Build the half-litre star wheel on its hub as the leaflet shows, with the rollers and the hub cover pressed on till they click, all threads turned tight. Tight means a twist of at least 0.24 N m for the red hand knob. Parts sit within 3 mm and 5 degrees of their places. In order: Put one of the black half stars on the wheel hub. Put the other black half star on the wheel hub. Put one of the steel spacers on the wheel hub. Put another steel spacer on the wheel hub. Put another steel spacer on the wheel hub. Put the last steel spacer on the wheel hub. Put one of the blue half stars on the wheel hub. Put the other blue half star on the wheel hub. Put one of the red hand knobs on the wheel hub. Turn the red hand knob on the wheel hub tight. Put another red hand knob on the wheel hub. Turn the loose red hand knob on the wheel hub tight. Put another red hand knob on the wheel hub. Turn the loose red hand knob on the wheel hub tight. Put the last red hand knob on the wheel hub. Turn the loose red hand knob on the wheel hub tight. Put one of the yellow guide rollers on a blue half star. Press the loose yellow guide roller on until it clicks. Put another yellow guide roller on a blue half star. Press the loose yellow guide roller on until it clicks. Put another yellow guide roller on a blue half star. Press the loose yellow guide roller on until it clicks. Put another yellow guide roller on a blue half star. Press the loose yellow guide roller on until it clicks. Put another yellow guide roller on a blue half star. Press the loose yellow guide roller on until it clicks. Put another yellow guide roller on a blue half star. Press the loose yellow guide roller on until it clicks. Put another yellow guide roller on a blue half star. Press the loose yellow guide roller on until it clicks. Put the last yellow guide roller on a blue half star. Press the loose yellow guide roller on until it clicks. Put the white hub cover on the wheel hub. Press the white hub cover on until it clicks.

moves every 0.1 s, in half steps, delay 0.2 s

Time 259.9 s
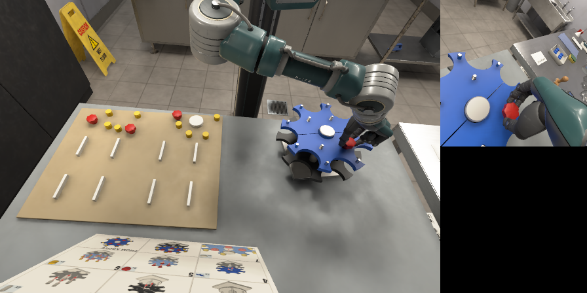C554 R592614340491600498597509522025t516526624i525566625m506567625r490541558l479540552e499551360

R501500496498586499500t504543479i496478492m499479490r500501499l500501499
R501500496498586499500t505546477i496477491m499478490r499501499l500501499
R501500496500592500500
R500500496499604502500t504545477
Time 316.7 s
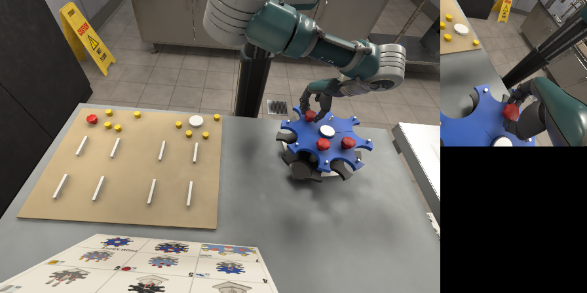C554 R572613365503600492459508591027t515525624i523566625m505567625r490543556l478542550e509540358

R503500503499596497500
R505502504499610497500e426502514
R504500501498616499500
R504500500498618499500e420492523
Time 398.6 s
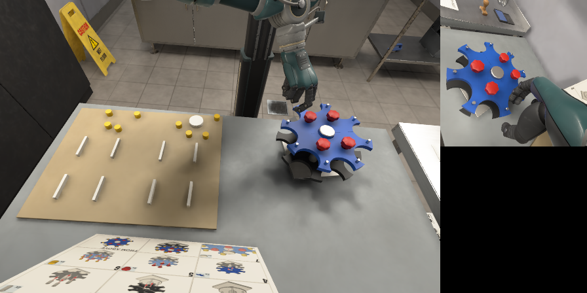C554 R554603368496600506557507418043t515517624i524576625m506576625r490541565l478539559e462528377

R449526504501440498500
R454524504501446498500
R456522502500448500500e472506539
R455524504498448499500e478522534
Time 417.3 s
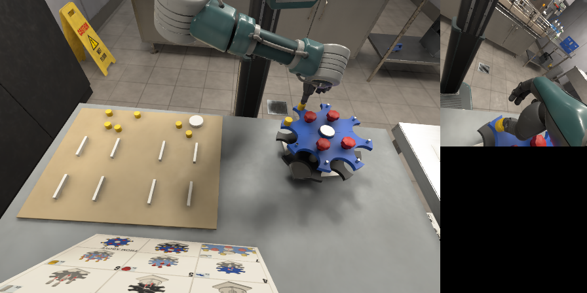C554 R572611383506599511549488586036t516524624i523575625m507576625r490540566l479539559e485543364

R428492504498490499500t502506499e442490527
R399514506497486501500t503510499e425494540
R381526503497482503500e422496547
R371534500497480503500t501504500e418502556
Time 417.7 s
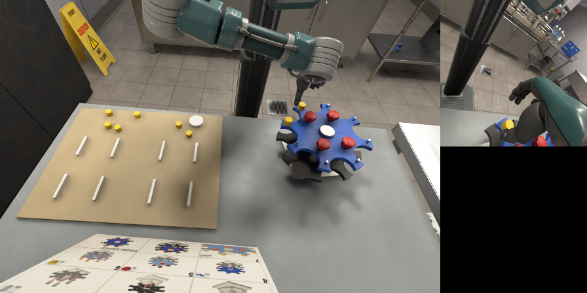C554 R563607383506599511545488588053t513508625i523576625m507576625r490540566l479539559e477542367

R371536500495480502500e426500559
R371536502494480504500t500501500
R371538502494480504500
R369540501495480502500
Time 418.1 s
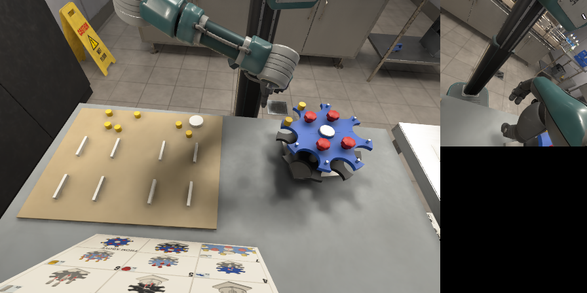C554 R534615383504600508532491594044t515517625i523576625m507576625r490540566l479539559e456541382

R369540501495480502500
R369540501494480504500e453494566
R371542502494480504500e462494560
R371544500495480502500e467498558
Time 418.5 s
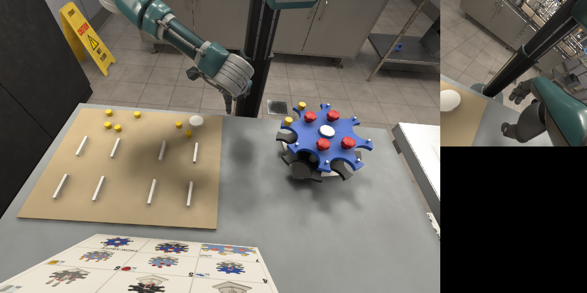C554 R510621383502600505520494598044t515517624i523576625m507576625r490540566l479539559e447542393

R374546499495480502500e470498555
R384546500495482502500
R406544500495486502500
R440538500497492503500
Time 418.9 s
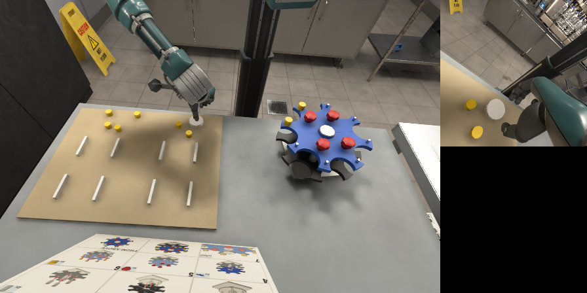C554 R483630383501600502506498600044t515517624i523576625m507576625r490540566l479539559e439541406

R472532500
R494518500499498502500
hold
hold
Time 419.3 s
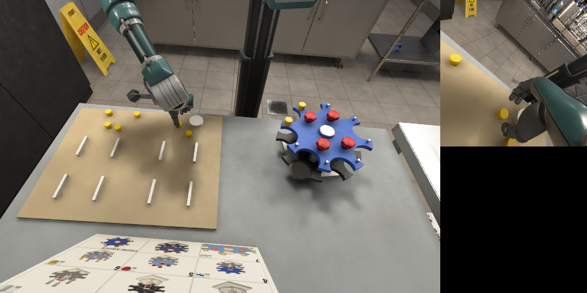C554 R469639383500600500500500600044t515517624i523576625m507576625r490540566l479539559e438542409

hold
R501512503t500505500i500495500m500495500
R501524503
R501528503t500505500i500495500
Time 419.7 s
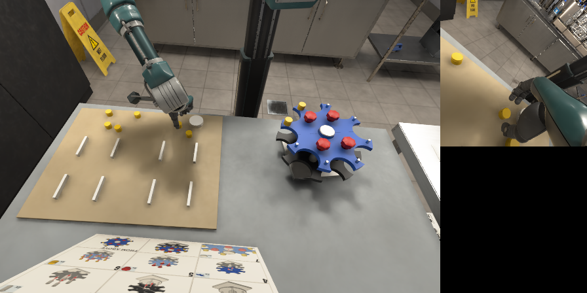C554 R469640382500600500499500600042t515518624i524575625m507575625r490540566l479539559e438542408

R501522503t500504500i500495500m500495500
R501512503t500504500i500495500
Rt500504500i500495500m500495500
Rt500505500i500495500m500495500
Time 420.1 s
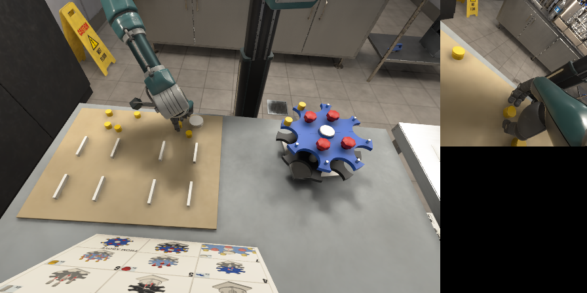C554 R469645383500600500499500600031t515523624i524569625m507570625r490540566l479539559e439544406

Rt500505500i500495500m500495500
Rt500505500i500495500m500495500
Rt500505500i500495500m500495500
Rt500505500i500495500m500495500
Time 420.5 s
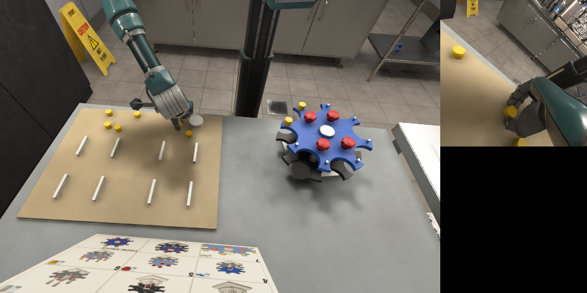C554 R469645383500600500499500600019t515529625i524563625m507564625r490540566l479539559e439544406

R501496503t500503499i500499499m500499499
R501486503t500508497i499497498m500498498r500500499l500500499
R506472500t501514495i499495498m499495497r500500497l501500497
R530458490500504500500t501515495i499493498m499493497
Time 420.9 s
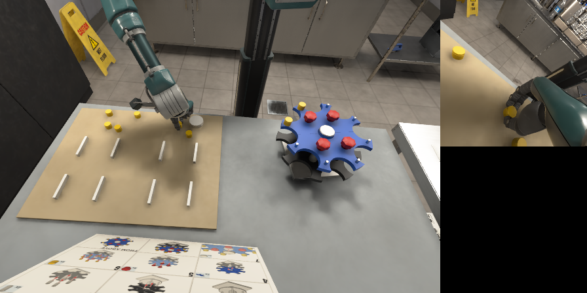C554 R469645383500600500499500600016t515530625i524560625m507562625r490540566l479539559e439544406

R555450478500510500500t501513496r500500497
R585446462500516500500r500500497l500500498e520494460
R604444452500520500500r500500497l500500498e527490446
R614446448500522500500r500500497l500500498
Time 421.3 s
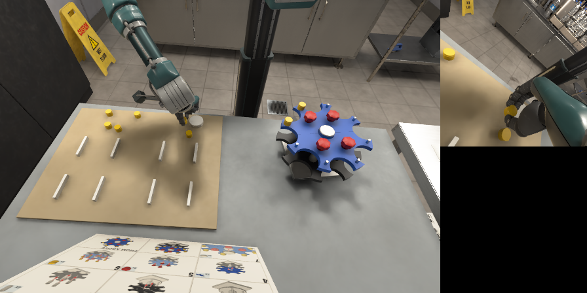C554 R476636379500600500504500600013t515532624i524560625m506562625r490540563l479539556e439542406

R616450448500522500500r500500497l500501498
R619450447500522500500
R619450447498524499500r500501498l500501498e554494433
R619452447498524499500e557492436
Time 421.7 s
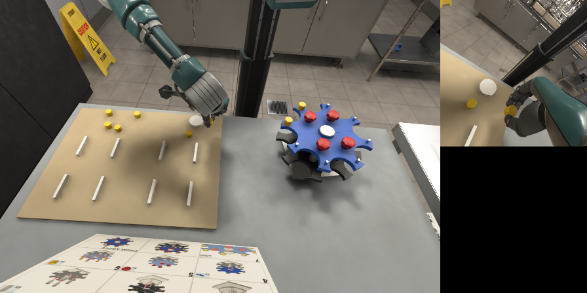C554 R499625368499600500519500598013t515532624i524560625m506561625r490540559l479540553e446541394

R619452447498524499500e563490436
R621454448501522498500r499501499l500501499e569494439
R619454447501522498500e571492444
R619458447498522499500e579492445
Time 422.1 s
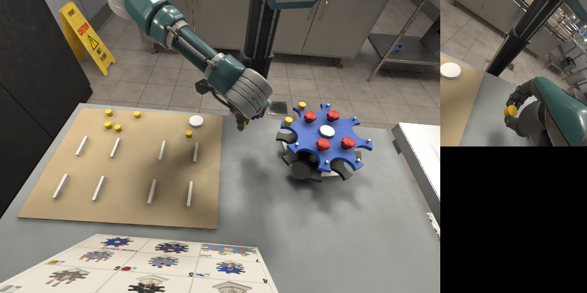C554 R527614355499600500537500593013t515532624i524560625m506561625r490541557l478541552e463539376

R616460448498522499500r500501499e581492450
R602470458498520499500e573496460
R582482465498516499500e558500473
R550502481498510499500e541504482
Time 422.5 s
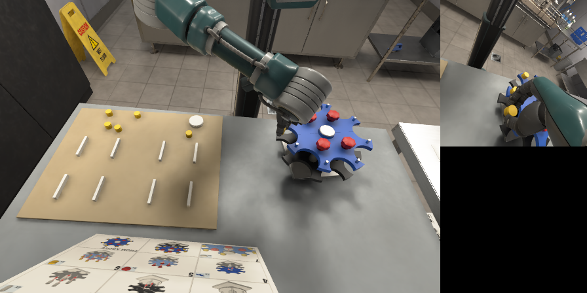C554 R548607345499600501550500587013t515532624i524560625m506561625r490542556l478542551e475538368

R525514490e523510492
hold
R502506501500502500500
hold
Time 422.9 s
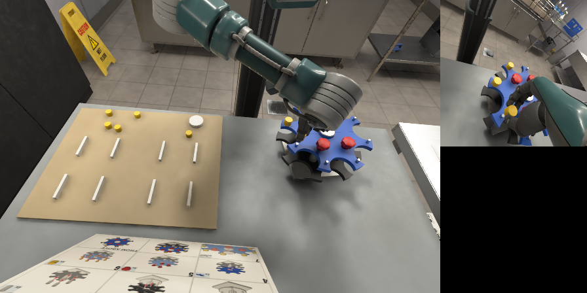C554 R557608340500600500555500583013t515532624i524560625m506561625r490542556l478542551e485538363

R503500503
hold
hold
R499508502
R498514499499500497500
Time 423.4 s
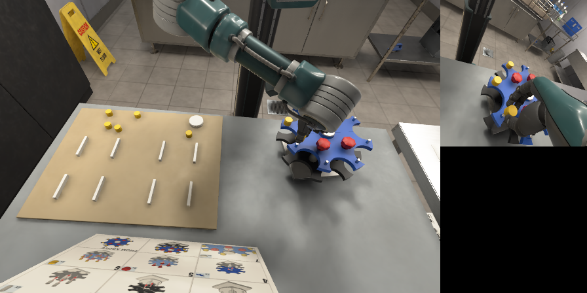C554 R557608340500600500556500583013t515532624i524560625m506561625r490542556l478542551e485539363

R500516500
R502512501
R501512503
R501510503t502512497i498492498r500501499
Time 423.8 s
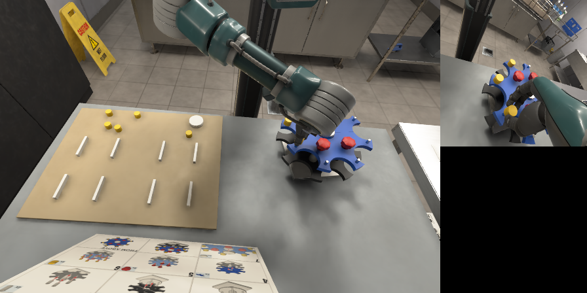C554 R557611340501600500556500583013t515532624i524560625m506561625r490542556l478542551e485540364

R501510503
R502510501
R502510501
R501510503
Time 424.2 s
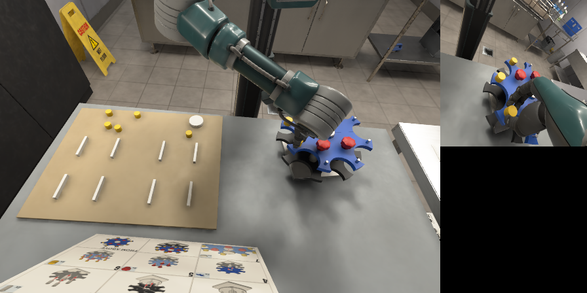C554 R557614340501600500556500583013t515532624i523560626m506561625r490543556l478542551e485542364

R501510503
R501508503
hold
hold
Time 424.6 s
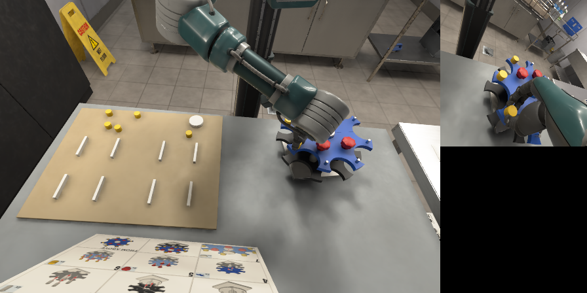C554 R557616340501600500556500583013t515532624i523560626m506561625r490543556l478542551e485543364

Rt501510497i499494497m500496498
R501498503t500503499i500498499m500498499
Rt500499500i500501500m500501500
R501496503t500499500i500501500m500501500
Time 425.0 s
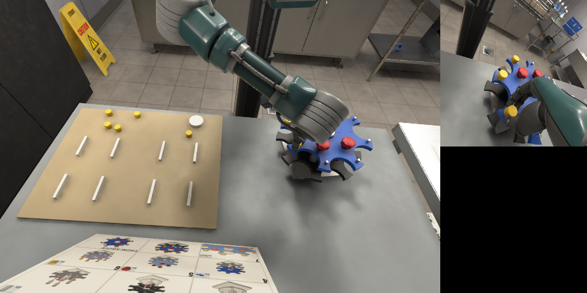C554 R557616340501600500556500583014t515532624i523560625m506561625r490543556l478542551e485543364

R501486503t500498500i500502500m500502500
R503474503502500501500t500498500i500502500m500502500
R507470509505500498500t500495500i500507500m500506500r500499501l500499501e501488498
R511472515508500495500t500494500i500508500m500506500r500499502l500500503e503492497
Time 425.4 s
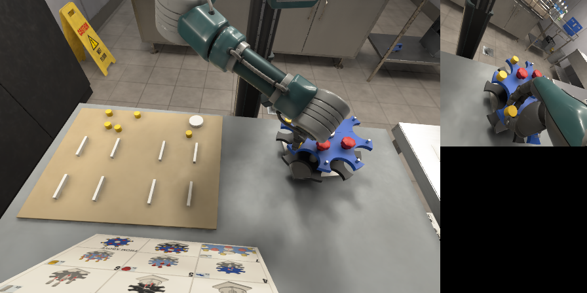C554 R557614340501600500556500583018t515529624i524562625m506563625r490543556l478542551e485543364

R513482522514500491500t500496500i500506500r500500505l501498505
R516494525517500489500r500499504l500499503
R512508518512500492500r500499507l501498504
R505514508
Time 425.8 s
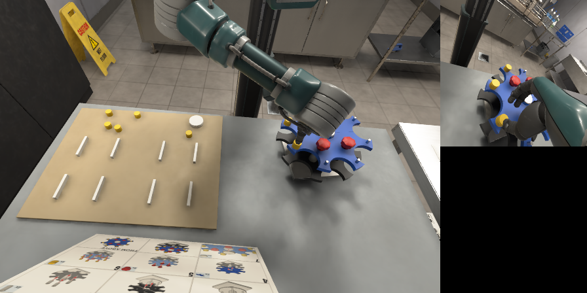C554 R559609343505600508556491583030t515524624i524570625m506569625r490542559l478540555e485541364

R502520505r500499504l501499503
R501526503
R503538503r500500501l500500502
R502544505t500498501
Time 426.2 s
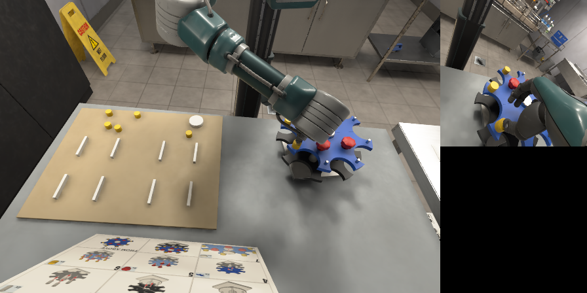C554 R560611344508599511555487582030t515525624i524570625m506570625r490540565l479539558e485544364

R502544507504498501500
Rt498495502
Rt498494503
R500542511t497492503
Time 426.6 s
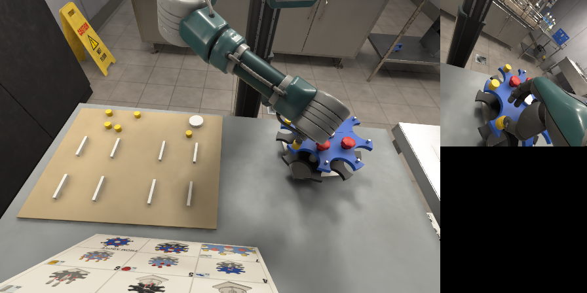C554 R560612343507599509555489582027t517528622i524570625m506570625r490540566l479539560e486545363

R500540511t497487503i500504500m500504500
R500528511t496482503i500506500m500507501
R500512511t496481503e495502502
R495492509505502498500t496480502m500503500
R485474505503504497500t497482501
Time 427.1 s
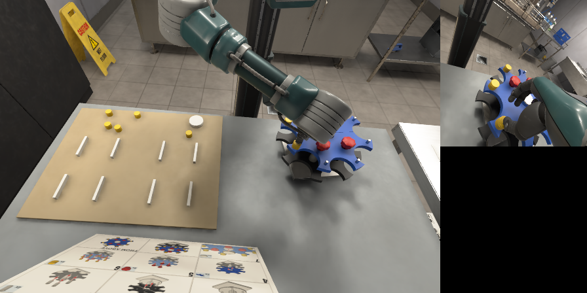C554 R560612344507599509555489583032t516526623i524573625m506573625r490540566l479539560e487545363

R463476513501510498500t498486500
R439492526500516500500t501504499
R410514538497526501500t502510499e405494551
R392528542497530503500t502510499
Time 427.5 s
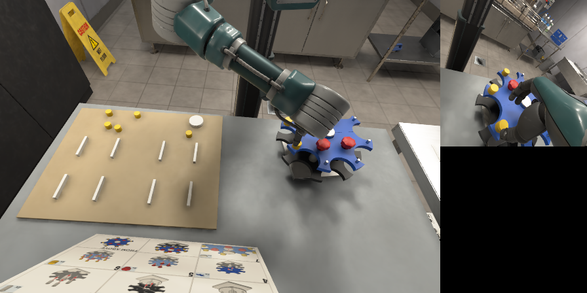C554 R557608345507599510557487581055t513506625i524576625m506576625r490540566l479539560e481542365

R382538545496534505500
R380544544496534505500
R380546544496534505500e407500602
R380546544498534506500e419494604
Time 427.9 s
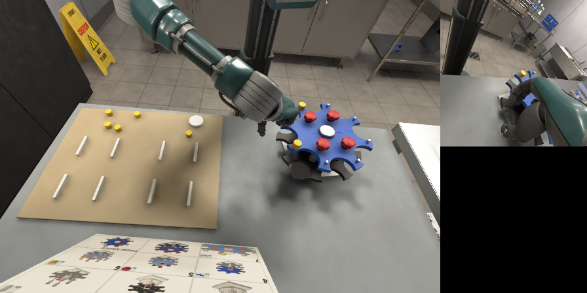C554 R536613353507600506573490568045t514516624i524576625m506576625r490540566l479539560e459542379

R380546544498534506500e433494603
R380548544498534506500
R381550542498534506500
R385550542498532506500
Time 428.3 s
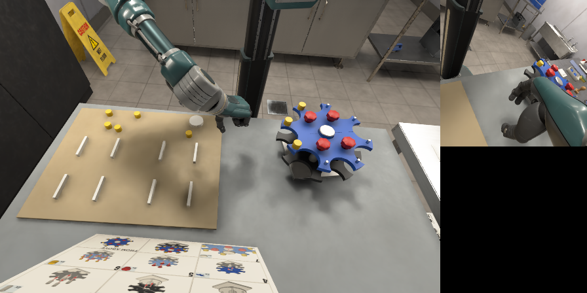C554 R510622361505600503588494548044t515517624i524576625m506576625r490540566l479539560e442541401

R400550537498528506500
R418548530498524506500
R450542519499514504500
R477532510499506502500
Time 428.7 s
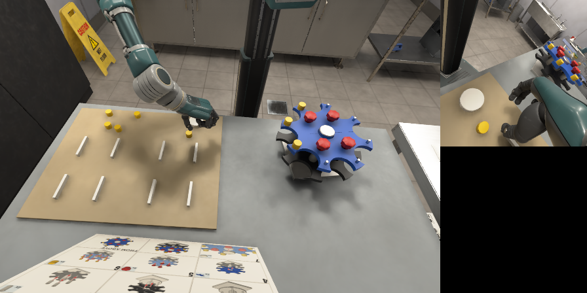C554 R486633370502600500596498526044t515517624i524576625m506576625r490540566l479539560e434540419

R497518503
hold
hold
hold
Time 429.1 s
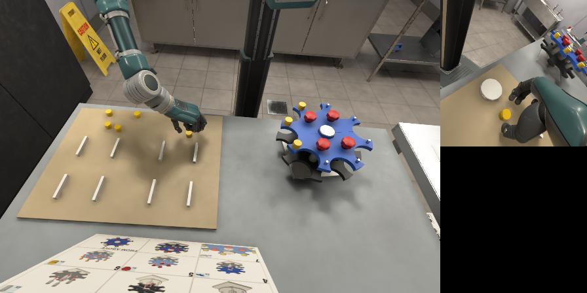C554 R479640372500600500598500520044t515517624i524576625m506576625r490540566l479539560e434540421

hold
R500510504t500502500i500497500m500498500
R499520504t500504500i500495500m500495500
R500524504t500504500i500495500
R501520503t500504500i500495500m500495500
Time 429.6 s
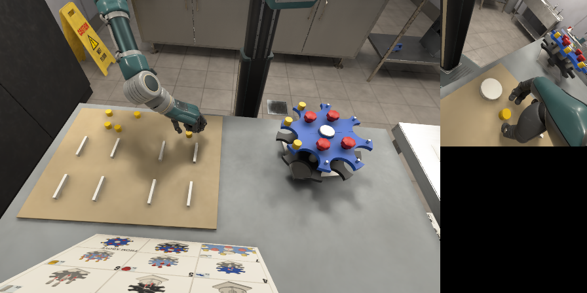C554 R479640372500600500598500520044t515517624i524575625m506576625r490540566l479539560e434540421

Rt500504500i500495500m500495500
Rt500504500i500495500m500495500
R503500503t500504500i500495500m500495500
Rt500504500i500495500m500495500
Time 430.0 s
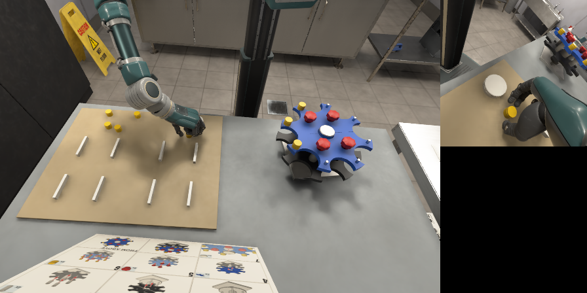C554 R479645372500600500598500520032t515522624i524569625m506569625r490540566l479539560e434541419

Rt500505500i500495500m500495500
R501498503t500505500i500494500m500495500
Rt500505500i500494500m500495500
R501496503t500505500i500494500m500495500
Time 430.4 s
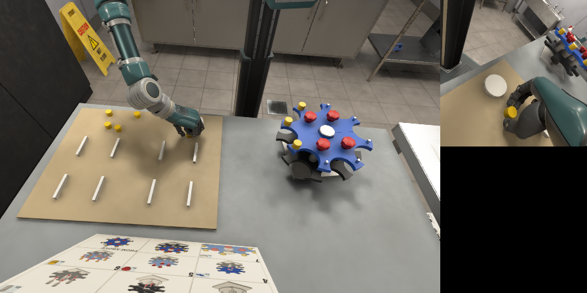C554 R479645372500600500598500520021t515527624i524562626m506563625r490540566l479539560e434542418

R501484503t500502499i500498499m500499499
R504468501t501508498i499497498m500498498r500500499l500500499
R519446495t501513496i499495498m500496497r500500497l501500497
R541432483500496500500t502515496i498493498m500494498
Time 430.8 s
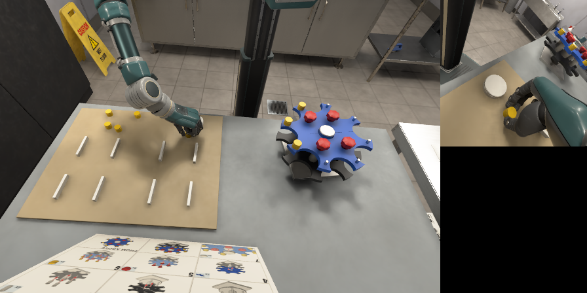C554 R478643372500600500598500520015t515528625i524558626m506560625r490540566l479539560e434541420

R570430469502490501500m500494498r500500497l501501497
R596434456502486501500i498492497m500493497r500500497l501500497
R614440448500484500500l500500498e526504420
R619446447500484500500r500500497l500500498
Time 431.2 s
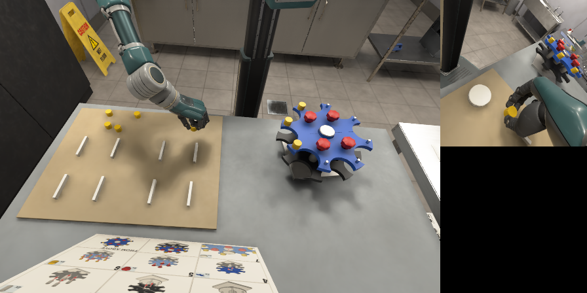C554 R486631369500600500597500523013t515531624i524558626m506560625r490540563l479539557e434540420

R620450445500484500500
R619454447500484500500t501514496r500500497l500501498
R620454445498484499500
R620454445498484499500e577492401
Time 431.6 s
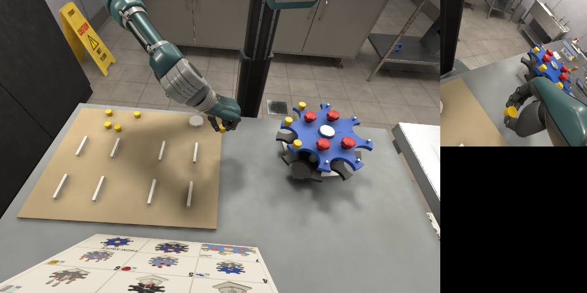C554 R510620357500600501594500534013t515531624i524558625m506560625r491540560l479539554e441540402

R621456446500484500500r499501499l500501498
R621458446500484500500
R621460446500484500500
R621462446498484499500r500501499l500501499e610492426
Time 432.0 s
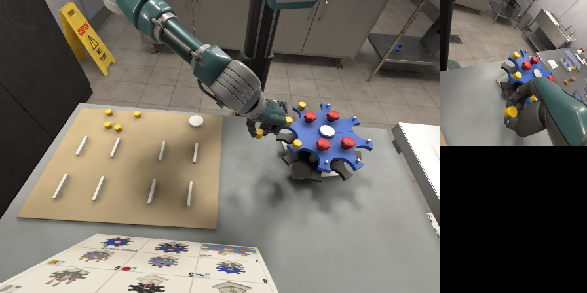C554 R534611345500600500589500545013t515531624i524558625m506560625r490540558l479540552e457539381

R619468447498484499500e620492433
R613476451498484499500e619498447
R592496462498488499500r500502499e602510462
R566516472498492499500
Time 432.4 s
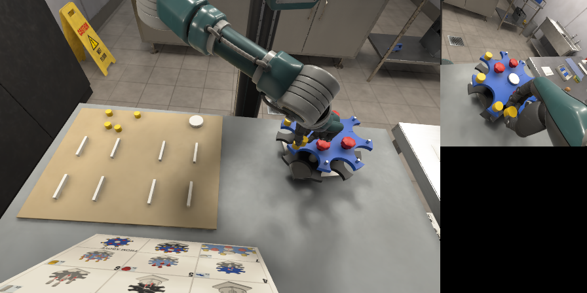C554 R559604333500600500583500555013t515531624i524558625m506560625r490542556l478542551e480538365

R533532487
R513530494498498499500
R502520501
hold
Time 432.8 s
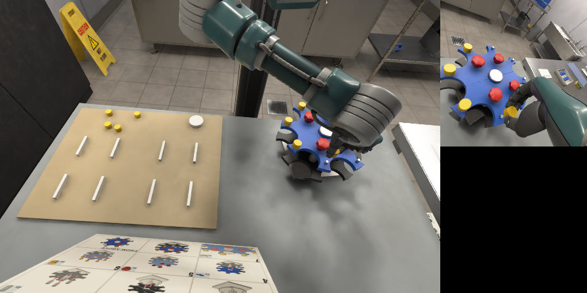C554 R574606326500600501580500560013t515531624i524558625m506560625r490543556l478542550e497541360

hold
hold
hold
R500506504
R499512504503500499500
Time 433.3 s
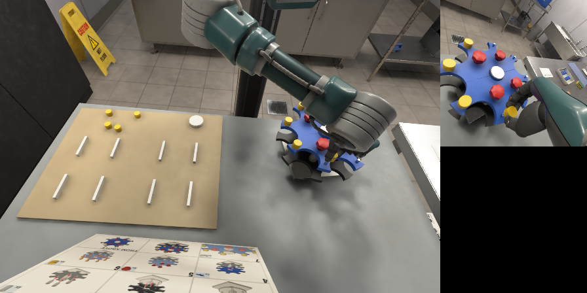C554 R574609326500600500579500561013t515531624i524558625m506560625r490543556l478542550e498543360

R499514502
R501512503
R503510503
R503510503
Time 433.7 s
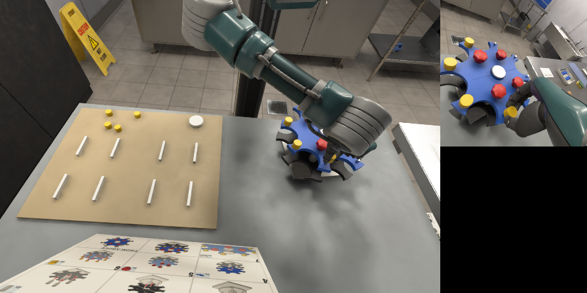C554 R573611326501600501579499561013t515531624i524558625m506560625r490543556l478542550e498544360

R503510503
R501510503
R501510503
R501510503
